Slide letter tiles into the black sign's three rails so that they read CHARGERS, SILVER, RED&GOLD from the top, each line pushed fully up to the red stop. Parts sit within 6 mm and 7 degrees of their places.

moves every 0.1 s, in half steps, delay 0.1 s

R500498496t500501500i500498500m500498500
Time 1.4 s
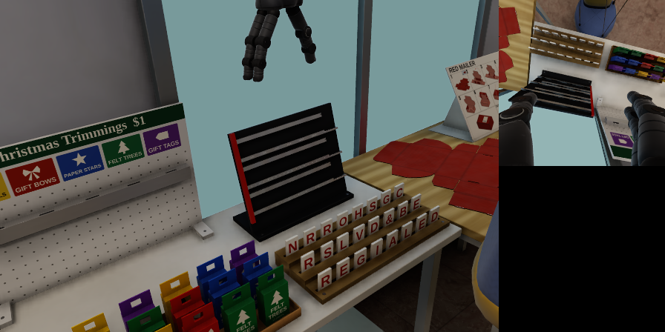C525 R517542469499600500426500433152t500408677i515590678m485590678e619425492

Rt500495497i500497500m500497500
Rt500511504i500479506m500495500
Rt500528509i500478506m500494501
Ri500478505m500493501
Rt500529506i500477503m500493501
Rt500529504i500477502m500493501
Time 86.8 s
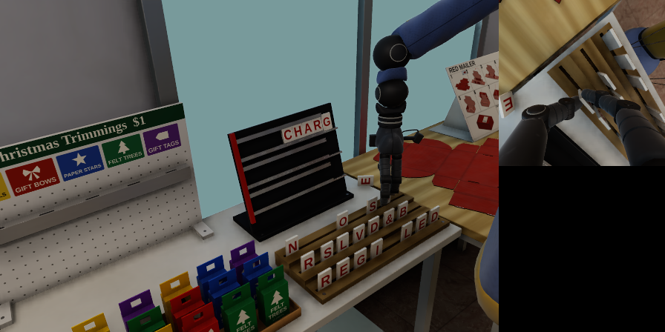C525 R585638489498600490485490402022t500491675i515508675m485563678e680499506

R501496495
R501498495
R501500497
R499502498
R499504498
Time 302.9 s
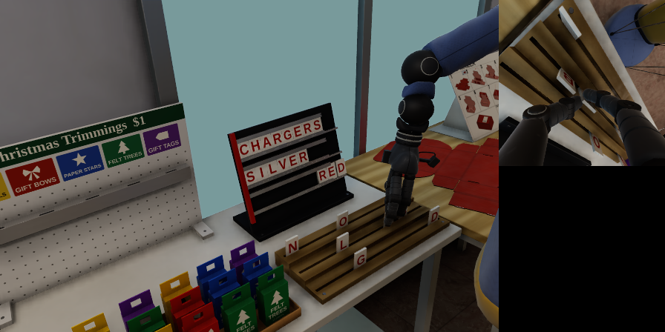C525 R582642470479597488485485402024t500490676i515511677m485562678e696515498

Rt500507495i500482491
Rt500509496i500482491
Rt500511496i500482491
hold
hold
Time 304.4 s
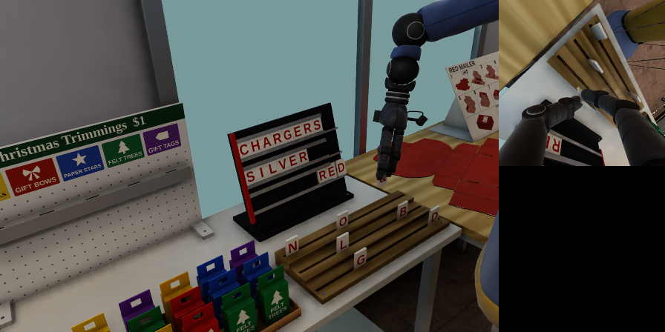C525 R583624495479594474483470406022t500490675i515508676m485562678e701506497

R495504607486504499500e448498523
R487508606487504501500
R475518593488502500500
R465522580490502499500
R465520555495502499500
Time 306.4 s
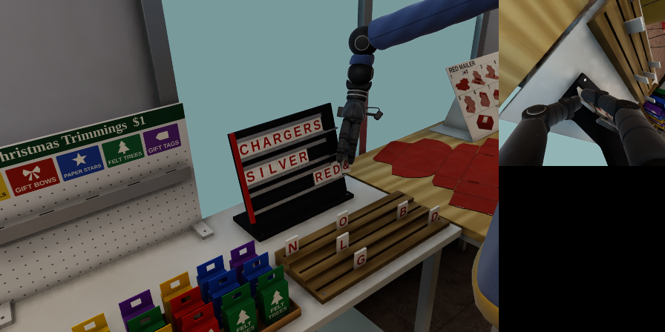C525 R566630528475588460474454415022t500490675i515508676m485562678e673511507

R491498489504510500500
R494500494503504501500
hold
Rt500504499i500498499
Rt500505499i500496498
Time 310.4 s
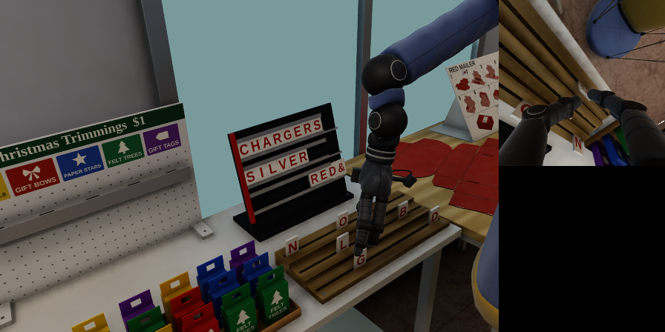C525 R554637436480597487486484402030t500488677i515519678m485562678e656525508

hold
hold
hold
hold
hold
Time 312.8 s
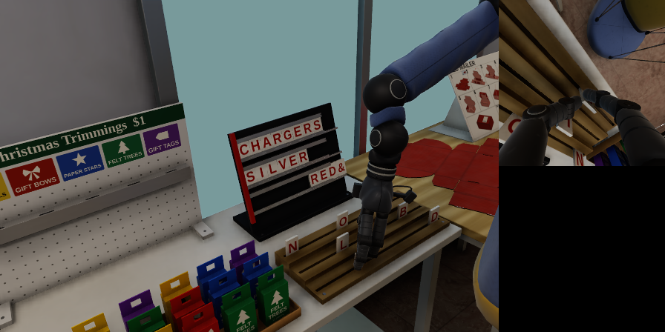C525 R555645436479597488486485402024t500490676i515510677m485562678e656530507

Rt500508495i500486492
Rt500509495i500484492
Rt500509495i500482491
Rt500510496i500482491
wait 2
R501476497e505480504
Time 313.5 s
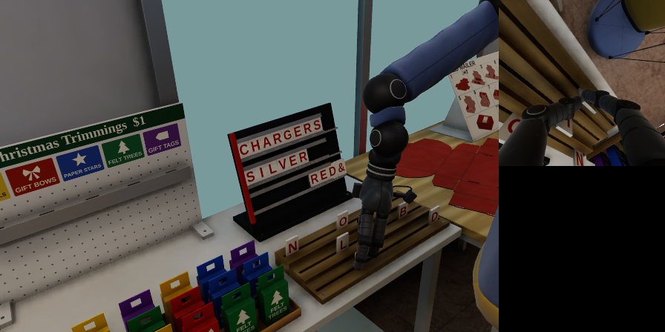C525 R555645436479597488486485402022t500491675i515508676m485562678e656530507

R501452497
R499426498499500498500
R500412504497500499500
R511420535493502500500
R522444566490502499500
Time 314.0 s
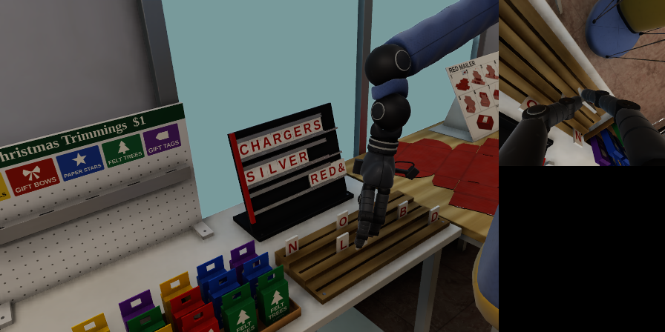C525 R555629438479597487486483402022t500491675i515508676m485562678e657521509

R529470587490502499500e598458485
R532490595491502501500e592470479
R532498599491502501500e587478478
R534500598491502501500
R533498597491502501500
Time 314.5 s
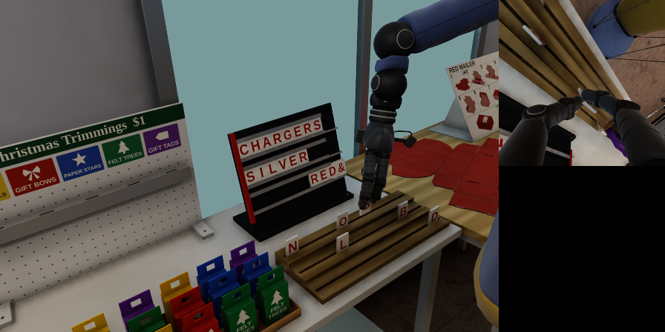C525 R564624463479595478484474405022t500491675i515508676m485562678e680511505

R532498595493502500500
R534500598493502500500
R533500597493502500500e523490491
R534498598492502498500e511490496
R532498599493502500500e504490500
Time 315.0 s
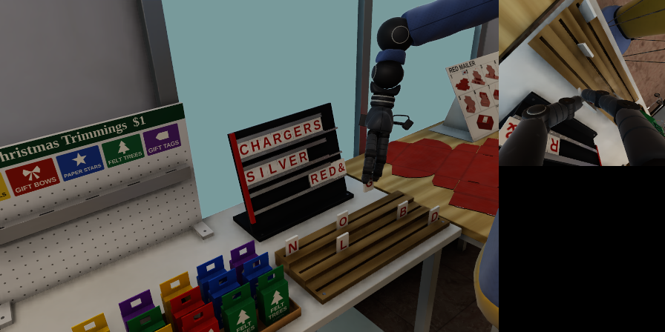C525 R573624490478593470482466408022t500491675i515508676m485562678e693508500

R532500595493502500500
R530500596493502500500
R522502598493502500500
R507510597493502500500
R487518586493502500500
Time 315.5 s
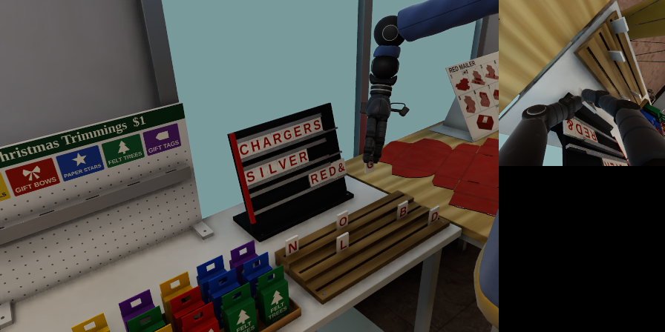C525 R581625518477590462481457412022t500491675i515508676m485562678e691507501

R473522569495502499500
R470518547e430510522
R475512528501500497500e444506516
R487504510e468506509
R496500500e484506505
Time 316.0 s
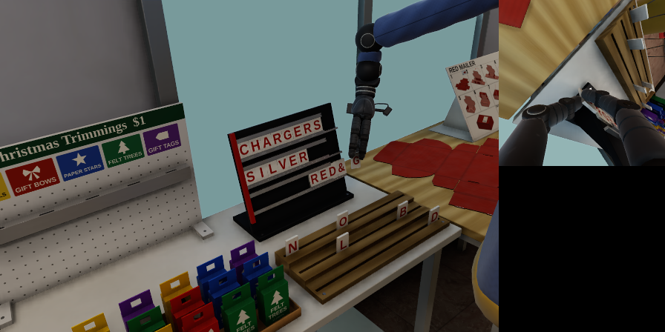C525 R575630533478588457480453414022t500491675i515508676m485562678e675510507

hold
R501498497
hold
hold
R498496497
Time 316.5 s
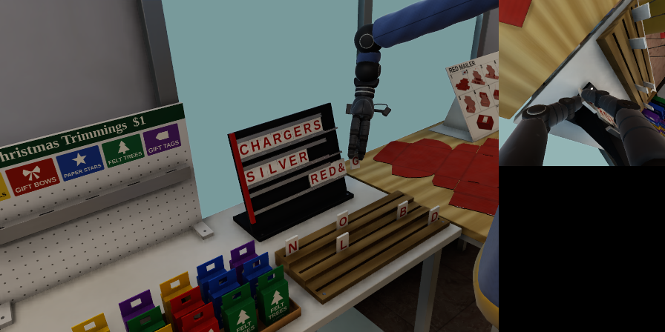C525 R575630534478588458480454414022t500491675i515508676m485562678e674510507

hold
R500496496498500501500
R500494496
R498496497
hold
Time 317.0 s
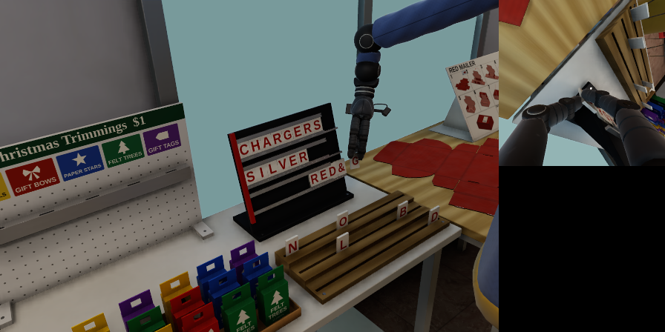C525 R575630533478588457480453414022t500491675i515508676m485562678e674510507

hold
R501496497
R496496493498502501500
R487498489496504505500
R478500485
R470500480498502501500
R467498475500504500500
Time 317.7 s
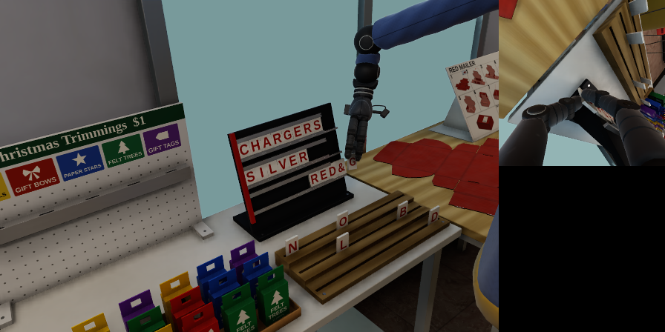C525 R572630532475586456479451415022t500491675i515508676m485562678e673511507

R471496478503508501500
R477494481505514501500
R483496482507516500500
R489498488504514500500
R493498492502508499500
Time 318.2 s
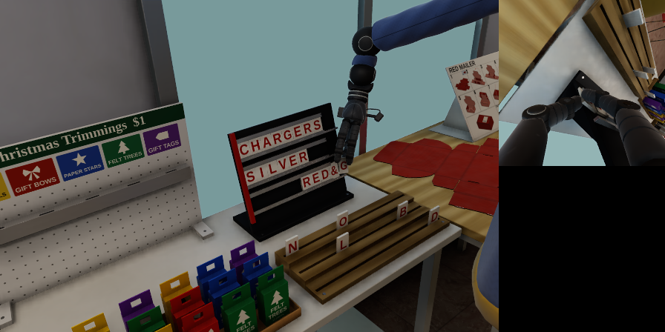C525 R565631527471588461471453416022t500491675i515508676m485562678e676513506

R495500496
R498498497
hold
Rt500503499i500497499
Rt500504499i500495499
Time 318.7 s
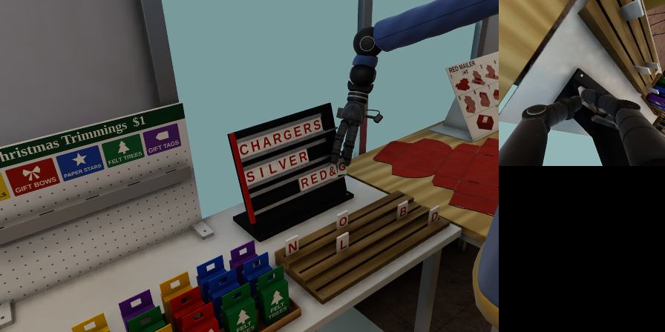C525 R564631527471588463468454417022t500491675i515508676m485562678e677513506

Rt500497503i500512502
Rt500495504i500510500
Rt500493504i500509499
Rt500497501i500508500
Rt500501499i500502501
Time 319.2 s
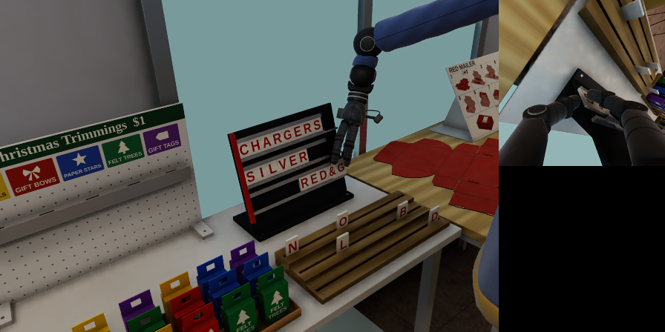C525 R564631526471588463468454417033t500485679i515518676m485562678e677513506

Rt500503498i500500502
Rt500502498i500498501
Ri500498501
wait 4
R501498497
hold
hold
hold
R509496508
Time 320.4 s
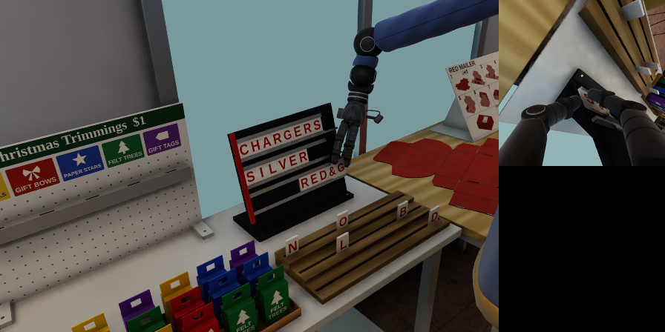C525 R564631527470588463468454417030t500488677i515519678m485562678e677513506

R520492514
R537480497504498500500
R551468473507496500500
R546462444509494499500e561476481
R531464418511492498500e553478483
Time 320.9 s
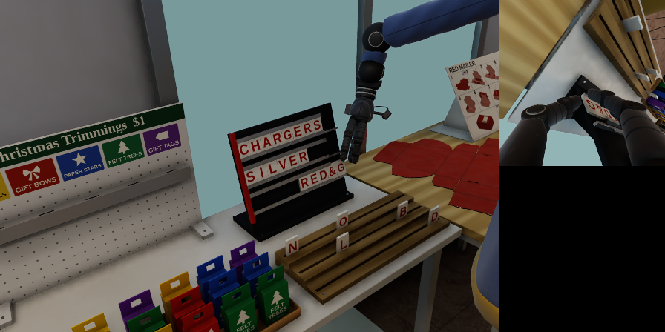C525 R571628526471589465469456415030t500488677i515519678m485562678e685511503

R501476405512492497500
R475490404512492497500
R457500405512490497500
R452506408511490498500
R452506408511492498500e458508515
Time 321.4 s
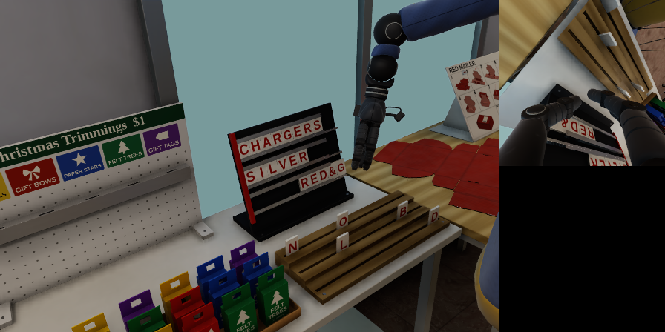C525 R570623502475593474476468408030t500488677i515519678m485562678e692509501

R453504410511492498500
R452504408511492498500
R454506411512492497500
R458512418511492498500
R465518430509492499500e445516513
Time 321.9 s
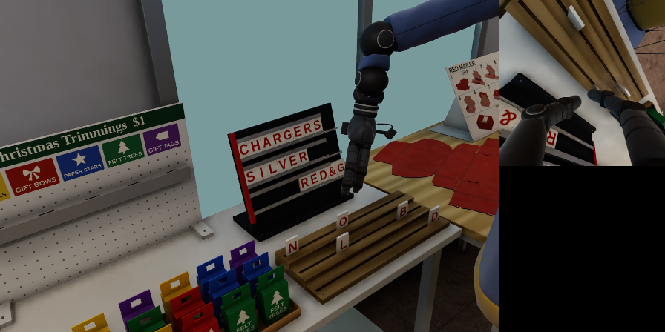C525 R557626478479596483482480404030t500488677i515519678m485562678e677512506

R478522453
R488520475
R497512488500500500500
R499504494
hold
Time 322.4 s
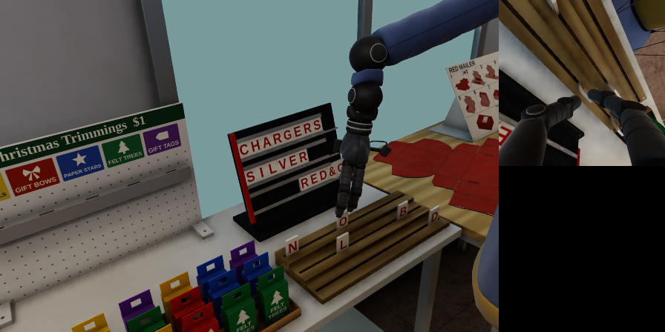C525 R551632468480597487486484402030t500488677i515519678m485562678e667516508

hold
hold
R499510498
R499522498503500501500
R501526497
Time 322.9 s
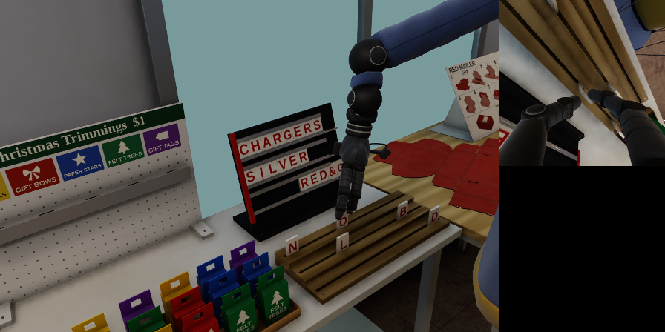C525 R551634467480597487486484402030t500488677i515519678m485562678e666517508

R501522497
R501516495
R503510494
R501504495
hold
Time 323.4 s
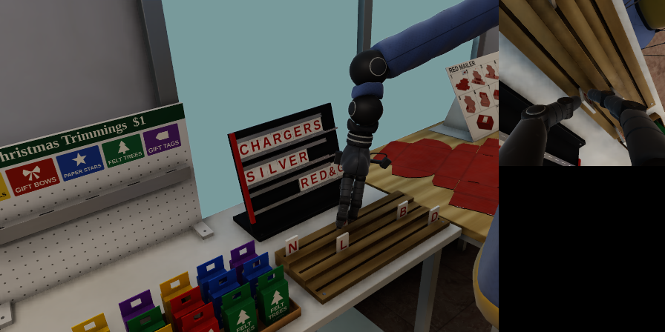C525 R551639467480597488486485402030t500488677i515519678m485562678e666520507

hold
hold
Rt500505498i500487497
hold
hold
Rt500503498i500492497
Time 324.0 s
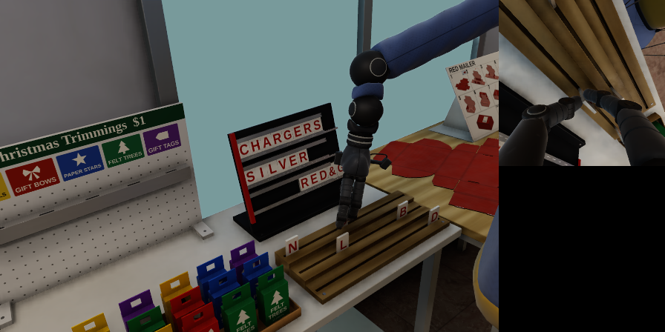C525 R551639467480597488486485402024t500490676i515511677m485562678e666521507

Rt500505498i500488496
Rt500507497i500485494
Rt500508496i500483492
Rt500510496i500482491
Rt500511496
hold
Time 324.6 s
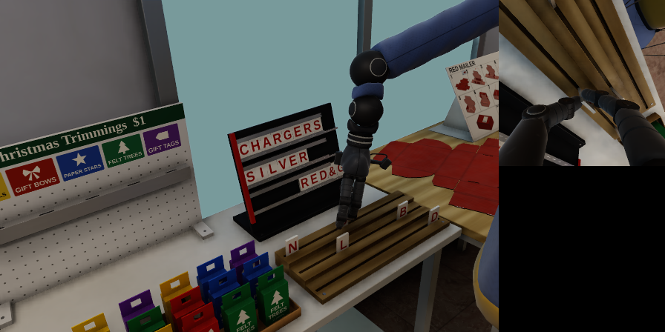C525 R551639467480597488486485402022t500491675i515508676m485562678e666521507

hold
R501476497
R502452499
R509432511498502501500e525460499
R520428530495502499500
R533446557490502499500
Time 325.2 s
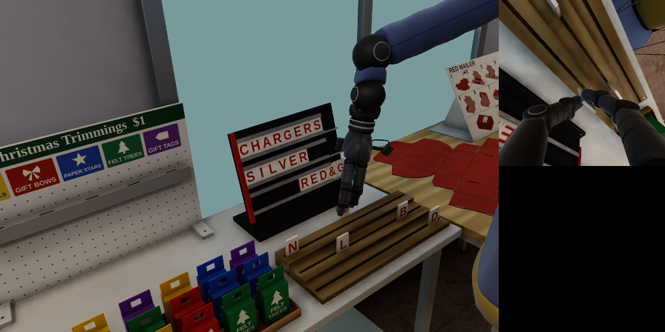C525 R553628469479597487485484402022t500491676i515508676m485562678e669516507

R548476579488502500500
R554492589487502501500
R555498591486502499500
R552502590486502499500e539490487
R551500588488502500500e529490490
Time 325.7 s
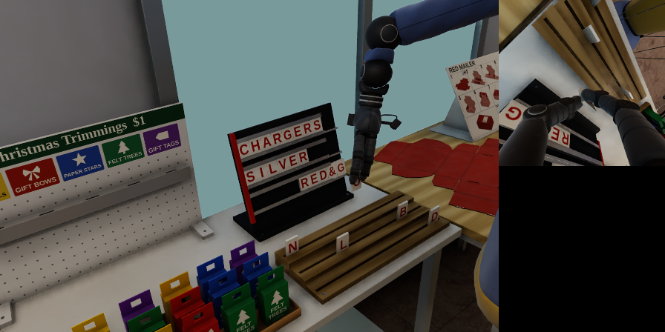C525 R566624492479595475483472406022t500491676i515508676m485562678e686510503

R554498589488504500500e526492490
R554500589488504500500e511494498
R545506594487502498500
R528510597488502500500
R502516587490502499500
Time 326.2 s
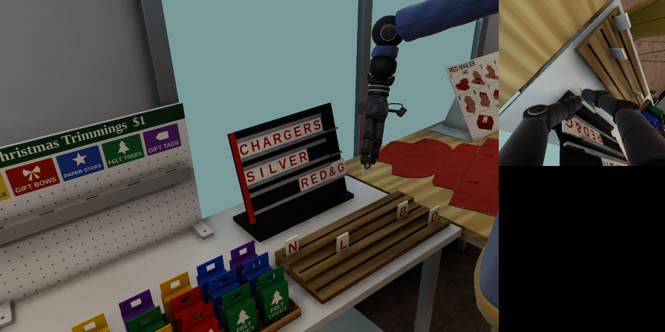C525 R579625518478590463481459411022t500491676i515508676m485562678e690508502

R480522574492502498500
R471518549495502499500
R475512528497502499500
R488506511
R497500502
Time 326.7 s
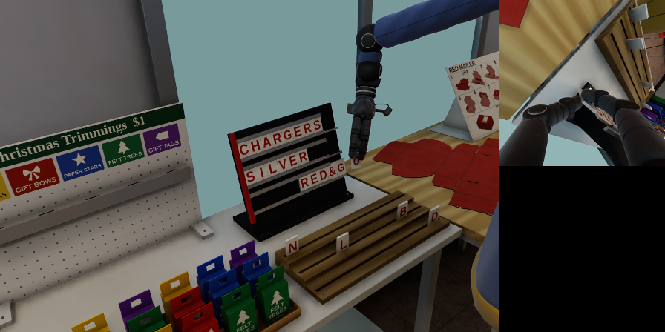C525 R575630533477587457480453414022t500491676i515508676m485562678e676511506

hold
hold
hold
hold
R498496497
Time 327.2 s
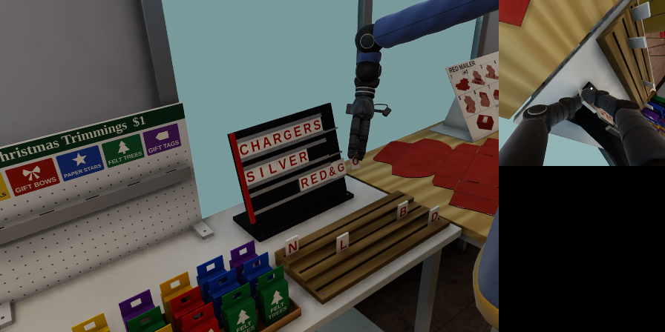C525 R575630534477588458480453414022t500491676i515508676m485562678e675511507

R498496497
hold
hold
R491498492497502502500
R480500486496504505500
R471500482498502504500
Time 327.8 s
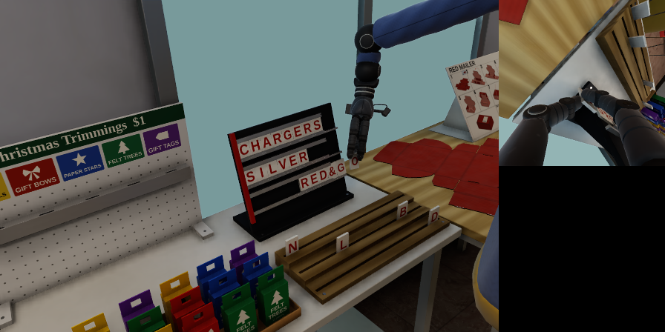C525 R574630533476587457479452415022t500491676i515508676m485562678e674512507

R469498479498502501500
R468496477502506499500e489502502
R474496478504512500500
R480494481505514501500
R487496485507516500500
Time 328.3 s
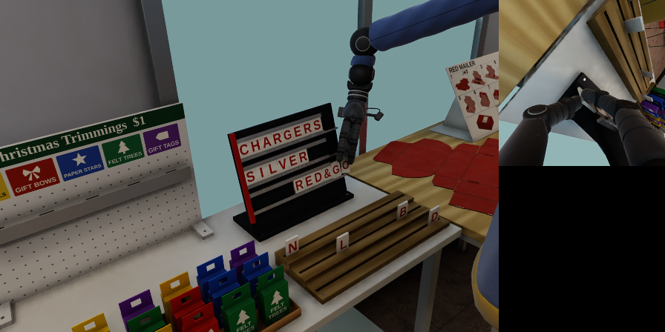C525 R566631528473587458475452416022t500491676i515508676m485562678e674513507

R492498491504512500500
R496500493
Rt500502499i500497499
Rt500503498i500496498
Rt500505496i500494496
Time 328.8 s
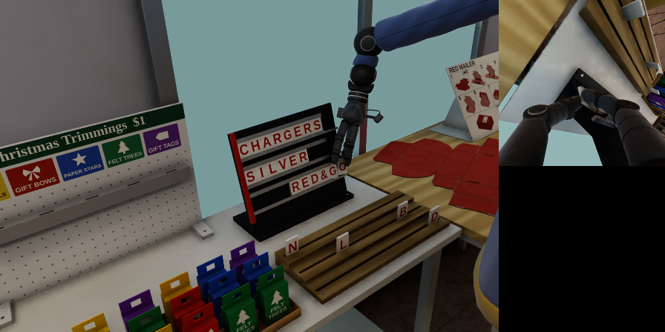C525 R564631527470588463468455417022t500491676i515508676m485562678e677514506

Rt500506496i500491495
Rt500502499i500504498
Rt500500501i500509499
Rt500497503i500509499
Rt500494505i500512501
